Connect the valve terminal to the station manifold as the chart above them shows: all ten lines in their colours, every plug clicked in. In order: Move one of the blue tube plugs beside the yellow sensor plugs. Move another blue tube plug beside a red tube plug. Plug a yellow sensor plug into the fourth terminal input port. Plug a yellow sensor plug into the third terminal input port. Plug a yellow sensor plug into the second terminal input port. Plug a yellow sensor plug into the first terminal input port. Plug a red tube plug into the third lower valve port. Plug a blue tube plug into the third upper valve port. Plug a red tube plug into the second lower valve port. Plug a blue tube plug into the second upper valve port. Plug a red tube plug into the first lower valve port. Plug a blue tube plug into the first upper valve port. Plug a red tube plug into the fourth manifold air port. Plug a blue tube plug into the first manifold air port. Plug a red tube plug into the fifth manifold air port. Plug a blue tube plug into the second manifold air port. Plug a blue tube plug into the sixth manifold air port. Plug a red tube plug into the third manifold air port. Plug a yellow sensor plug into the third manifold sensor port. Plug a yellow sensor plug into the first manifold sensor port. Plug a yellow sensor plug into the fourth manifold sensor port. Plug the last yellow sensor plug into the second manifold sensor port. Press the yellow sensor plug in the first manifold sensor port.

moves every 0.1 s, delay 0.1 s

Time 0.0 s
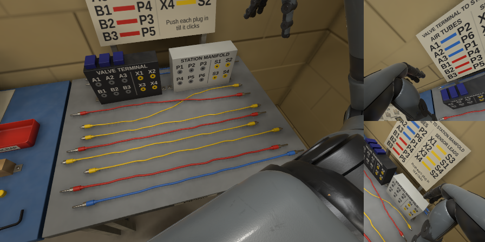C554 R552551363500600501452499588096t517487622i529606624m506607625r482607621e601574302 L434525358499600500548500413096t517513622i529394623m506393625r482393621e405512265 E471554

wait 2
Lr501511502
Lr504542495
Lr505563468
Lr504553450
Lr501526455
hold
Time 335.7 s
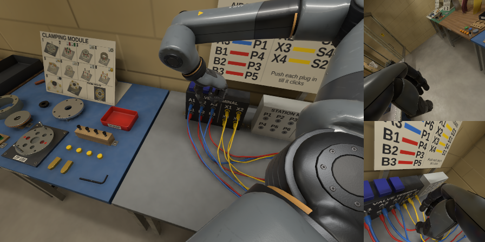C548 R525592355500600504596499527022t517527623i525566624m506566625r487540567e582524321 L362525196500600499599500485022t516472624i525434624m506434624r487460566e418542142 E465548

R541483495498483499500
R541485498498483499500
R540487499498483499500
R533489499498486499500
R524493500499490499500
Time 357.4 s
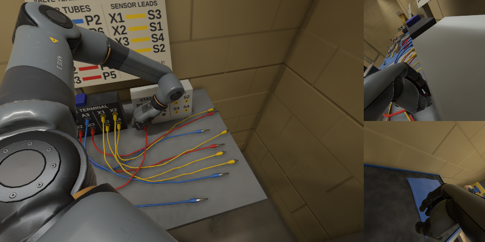C548 R632583225499600500583501444022t517527623i525566624m506566625r487540567e593529152 L460638369492599506596506528008t517464623i525440625m506439624r486457556e435535337 E535548

L499500504
L500500502
hold
hold
hold
L499500504t501490497i499506498m500504498
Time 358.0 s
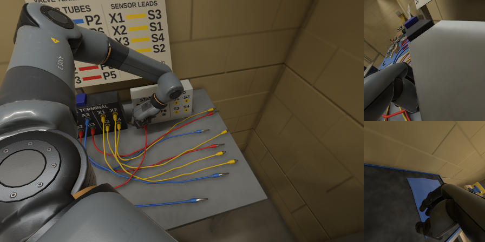C548 R632583225499600500583501444022t517527623i525566624m506566625r487540567e593529152 L460638371492599506596506528008t517464623i525440625m506439623r486457556e436535337 E535548

L498500506t499500500i500501500m500501500
L499500505t500501500i500499500m500499500
L500500502t500501500i500498500m500498500
L501502495501499501500t501501500i500498500m500497500
L503503490502498501500t501502500i500497500m500497500
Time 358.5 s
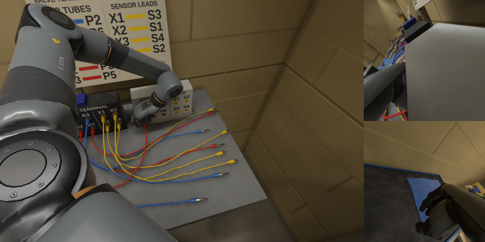C548 R632583225499600500583501444022t517527623i525566624m506566625r487540567e593529152 L459638372491599507596506529013t517467624i525438625m506437624r486457556e436536337 E535548

L502502492502499501500t500503500i500497500m500497500
L501501497m500499500
L500500499t500503500r500502504
Lr500503506
Lt500496500i500504500m500501501r500502510
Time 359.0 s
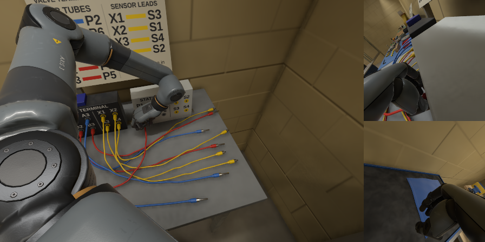C548 R632583225499600500583501444022t517527623i525566624m506566625r487540567e593529152 L460638370490599509595507530019t517470624i525435625m506435624r487459560e436536337 E535548

Lt500494500i499506500m500503501
Lm500504501
Lt500495500i500504500m500505500r500500501
Lt500500499i500501500m500506500
Li500501499m500506499
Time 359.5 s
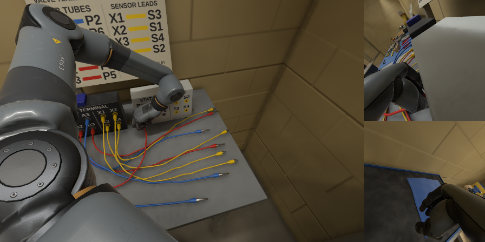C548 R632583225499600500583501444022t517527623i525566624m506566625r487540567e593529152 L460638370490599508595507530010t517466624i525438626m506440625r487460567e436536337 E535548

Lt500497499i500504499m500501500
Lt501488497i499508498m500503498r500500499
Lt502480494i499511497m500506496r500500497
Lt502475491i499514495m500510495
Lr500500497
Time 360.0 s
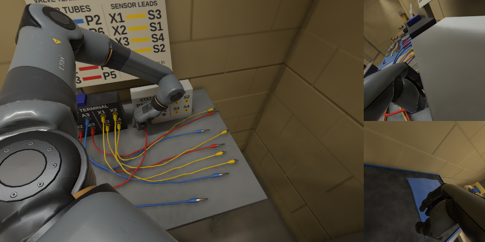C548 R632583225499600500583501444022t517527623i525566624m506566625r487540567e593529152 L460638370490599508595507530007t517464624i525440625m506441624r487460564e436536337 E535548

Lr500500497
Lr500500497
Lr500500497
hold
Lr500499497
hold
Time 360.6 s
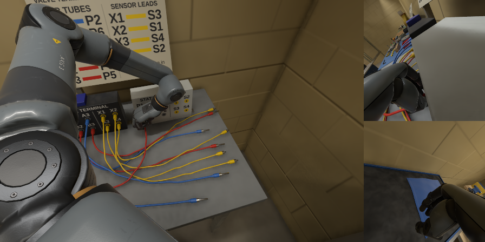C548 R632583225499600500583501444022t517527623i525566624m506566625r487540567e593529152 L460638370490599508595507530007t516464624i525440625m506441625r487459559e436536337 E535548

L499500502
L499500505r500499498
L498500509
L498500511
L497501512
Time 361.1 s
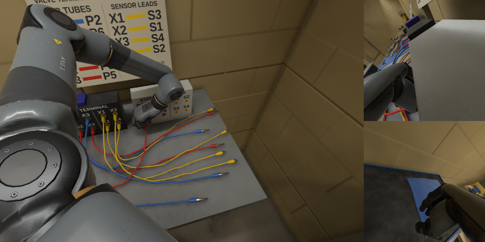C548 R632583225499600500583501444022t517527623i525566624m506566625r487540567e593530152 L459638372490599508595507530007t516464623i525440625m506441625r487458557e437536338 E535548

L497501513
L497501515
L497501516
L498501512
hold
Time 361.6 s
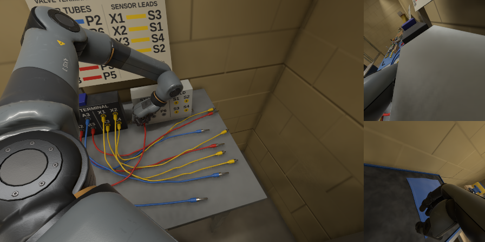C548 R632583225499600500583501444022t517527623i525566624m506566625r487540567e593530153 L458638376490599507595507530007t515464623i525440625m506441625r487458556e437537339 E535548

L499501505
L500501502
L501501499
L501501497
L501501497
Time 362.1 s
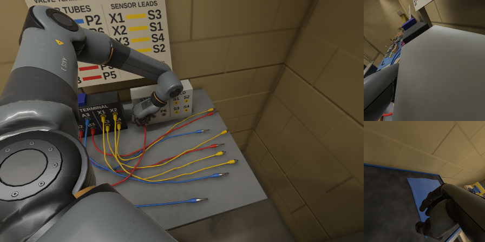C548 R632583225499600499583501444022t517527623i525566624m506566625r487540567e593529152 L459638374490599509595507530007t516464623i525440625m506441625r487458556e437536337 E535548

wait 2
Lt503480493i499512496m500509496r500500501
Lt502491497i500505498m500502498r500501504
Lt501504500i500497499m500495500r500503507
Lt500508500i501494499m500493500r500503507
Lt500510500m500493500r500500506
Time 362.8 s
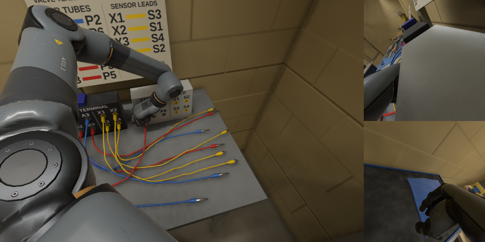C548 R632583225499600499583501444022t517527623i525566624m506566625r487540567e593529152 L459638374490599509595507530009t517465624i525438625m506440624r487459560e437536337 E535548

Lt500507500i500496500m500496500r500499504
Lt500503500i500499500m500499500
hold
L500499500t500499500
L501497499
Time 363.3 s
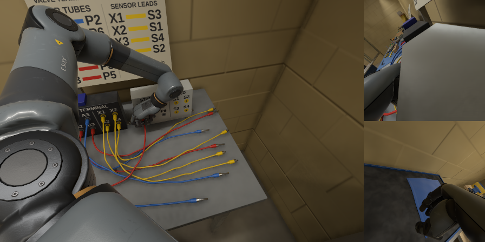C548 R632583225499600500583501444022t517527623i525566624m506566625r487540567e593529152 L459638374490599508595507530023t517473624i525433624m506434624r487460567e437537338 E535548

L502493496
L503488492500501500500
L506485488500504500500
L508485486500508499500
L512487485500513499500
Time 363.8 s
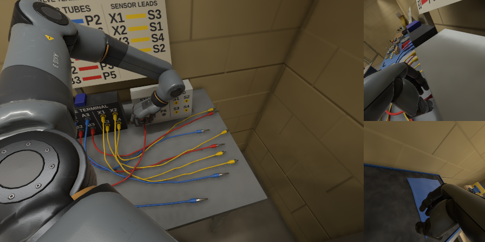C548 R632583225499600499583501444022t517527623i525566624m506566625r487540567e593529152 L461632369492599509597506524022t517472624i525434624m506434624r487460567e434533336 E535548

L516491486499516500500e502490498
L520493488499517500500
L523494491499518500500
L524496494499518500500
L524497496499518499500
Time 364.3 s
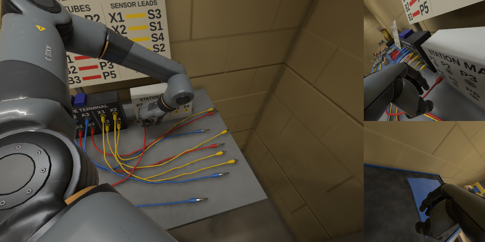C548 R632583225499600499583501444022t517527623i525566624m506566625r487540567e593529152 L472628364495599510599506492022t517472624i525434624m506434624r487460567e436529336 E535548

L524498497499518499500
L525499497500518499500
L526500499500518499500
L526500500499518499500
L525501500499518499500
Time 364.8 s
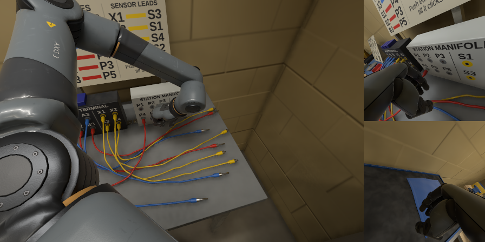C548 R632583225499600500583501444022t517527623i525566624m506566625r487540567e593529152 L486628363500600509591504459022t517472624i525434624m506434624r487460567e442528337 E535548

L525502500500518499500
L525503501500518499500
L525503502499518500500
L525504502499518499500e514498502
L524505502500517499500
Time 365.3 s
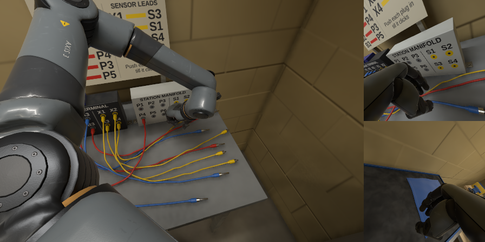C548 R632583225499600500583501444022t517527623i525566624m506566625r487540567e593529152 L500630363504600507572502431022t517472624i525434624m506434624r487460567e449527339 E535548

L524505503500517499500
L524506503499518499500
L523508503499518499500
L522511503500518499500
L520513503500518499500
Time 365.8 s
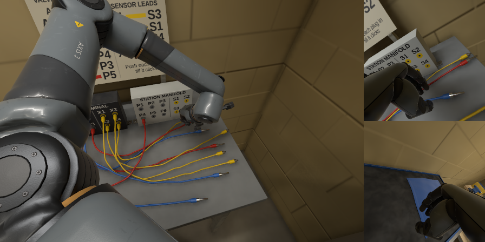C548 R632583225499600500583501444022t517527623i525566624m506566625r487540567e593529152 L513634365507600504545501411022t517472624i525434624m506434624r487460567e455529340 E535548

L517515502500517499500
L511513502500513499500
L506510501499509499500
L503507501499506499500
hold
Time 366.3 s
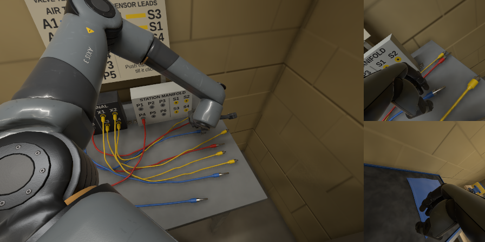C548 R632583225499600500583501444022t517527623i525566624m506566625r487540567e593529152 L519640366508600501525499403022t517472624i525434624m506434624r487460567e457532340 E535548

hold
hold
hold
L500501502
L500503505
L500506508
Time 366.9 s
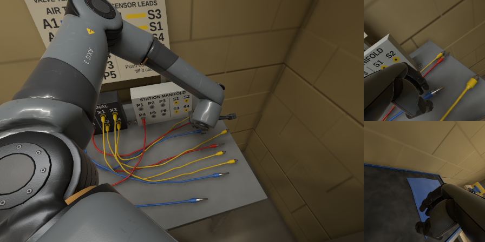C548 R632583225499600500583501444022t517527623i525566624m506566625r487540567e593529152 L519641367508600501524499403022t517472624i525434624m506434624r487460567e457532341 E535548

L500508509
L499510507
L499510504
L500510502
L500510500
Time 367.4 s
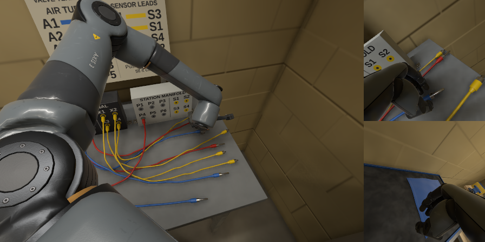C548 R632583225499600500583501444022t517527623i525566624m506566625r487540567e593529152 L518645370508600501524499403022t517472624i525434624m506434624r487460567e458535341 E535548

L500508500
L500505500
hold
hold
L500503500500499500500m500499501
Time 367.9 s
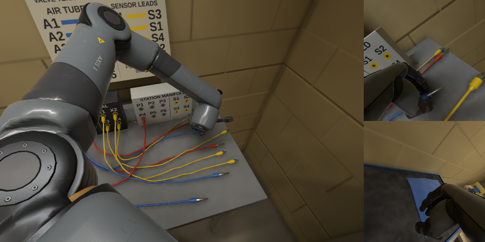C548 R632583225499600500583501444022t517527623i525566624m506566625r487540567e593530152 L519648370508600502524500403022t517472624i525434624m506435624r487460567e460537342 E535548

hold
Lm500498502
Lt500498500i500502500m500500502
L500504499t500495500i500504500m500503501
Li500504500m500503501
L501505498t500496500i500504500m500504501
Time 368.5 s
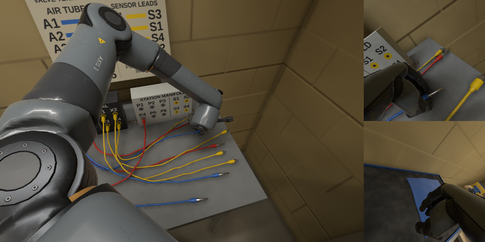C548 R632583225499600500583501444022t517527623i525566624m506566625r487540567e593530152 L519648371508600503525501403016t517469624i525437624m506437624r487460567e460537342 E535548

L501505497t500496500i500504500
Lt500496500i500504500m500504501
Lt500501500i500505500m500499501
Lt500496499i500502500m500501500
Lt501487496i500505498m500505498r500500498
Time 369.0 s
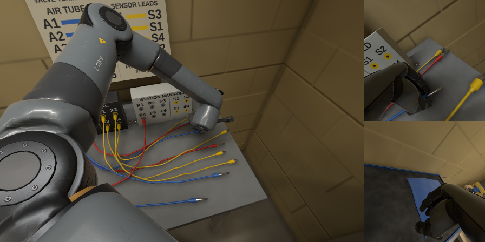C548 R632583225499600500583501444022t517527623i525566624m506566625r487540567e593530152 L519648370508600503525501403011t517467624i525441625m506439624r487460567e460537342 E535548

Lt502479492i499508496m500509496r500500497
Lt503479492i499510496
Li499511496m500510497r500500497
Lr500500497
hold
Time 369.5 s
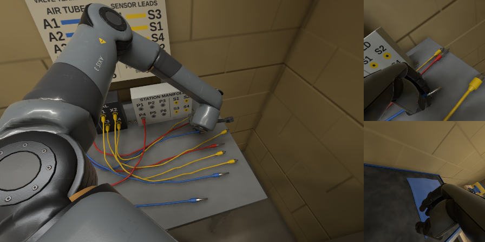C548 R632583225499600500583501444022t517527623i525566624m506566625r487540567e593530152 L519648370508600503525500403008t517464623i525440624m506440623r487460562e460537342 E535548

Lm500509497r500500497
L500501498
L500496498
L499489500r500499497
L499483501
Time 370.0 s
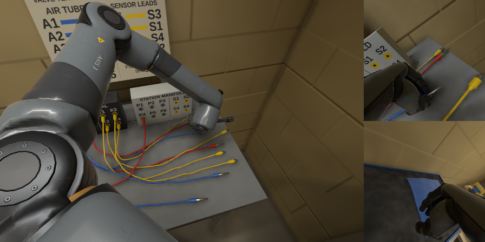C548 R632583225499600499583501444022t517527623i525566624m506566625r487540567e593529152 L518646370508600502525500403008t517464623i525440624m506440624r487459559e459535341 E535548

L500484500
L500488500
Lr500498499
hold
hold
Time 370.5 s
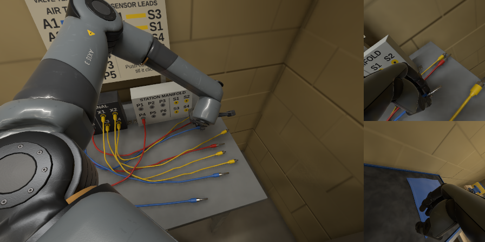C548 R632583225499600500583501444022t517527623i525566624m506566625r487540567e593529152 L519641370508600502525500403008t517464623i525440624m506440624r486457556e457533341 E535548

L499500500
hold
hold
L500498495500498499500
L500495490501495499500e505494499
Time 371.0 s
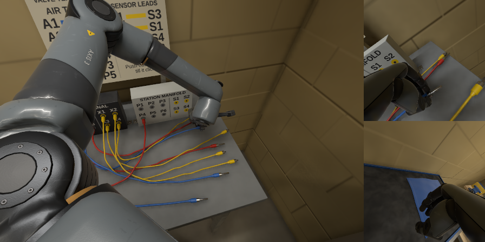C548 R632583225499600500583501444022t517527623i525566624m506566625r487540567e593529152 L518641369509600502526499404008t517464623i525440624m506440624r486457556e456532341 E535548

L499491483501490498500e505494499
L498487476501486497500
L494486472501483496500
L491486471501483496500
L488485472500483496500
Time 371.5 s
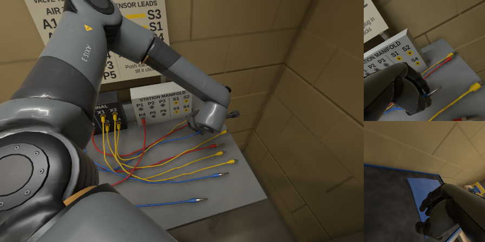C548 R632583225499600500583501444022t517527623i525566624m506566625r487540567e593529152 L516634357514599507550499413008t517464623i525440624m506440624r486457556e457530340 E535548

L487485473500482495500
L484486474501482495500
L482486475501482496500
L480487476500482496500
L478488478500482496500
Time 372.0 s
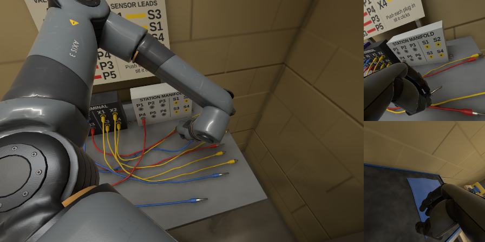C548 R632583225499600500583501444022t517527623i525566624m506566625r487540567e593529152 L508626343520597514575494434008t517464623i525440624m506440624r486457556e451527339 E535548

L475488480500483496500
L473489483500483496500e480494494
L470491486499482497500
L469493490499482498500
L467495496498482499500
